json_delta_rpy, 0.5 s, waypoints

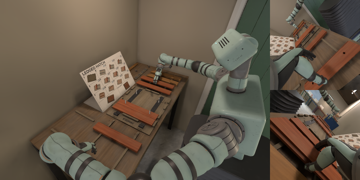R 563 -356 32, 0 12 -99, -1 99 12, 52, tips 13 8 105, 17 73 105, 3 73 105. L 522 466 108, 0 12 -99, -4 99 12, 70, tips 13 2 104, 17 -81 106, 3 -81 105. Base. Camera 191 628 713, 41 -68 -60, -85 -52 1

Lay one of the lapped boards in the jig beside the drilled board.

{"right": {"position": {"x": -7.5, "y": 92.3, "z": 42.6}, "rotation": {"roll": 0.0, "pitch": 0.0, "yaw": -0.5}, "grip": 0.47, "thumb": {"thumb_x": 1.0, "thumb_y": 22.3, "thumb_z": -3.3}, "index": {"index_x": -0.3, "index_y": -12.9, "index_z": -1.0}, "middle": {"middle_x": 0.3, "middle_y": -8.9, "middle_z": -1.1}}, "left": {"position": {"x": -0.2, "y": 0.1, "z": 0.2}, "thumb": {"thumb_x": 0.1, "thumb_y": 0.0, "thumb_z": 0.0}, "middle": {"middle_x": 0.0, "middle_y": -0.2, "middle_z": 0.0}}, "base": {"forward": -0.3, "left": -0.1, "turn_left": 0.0}}
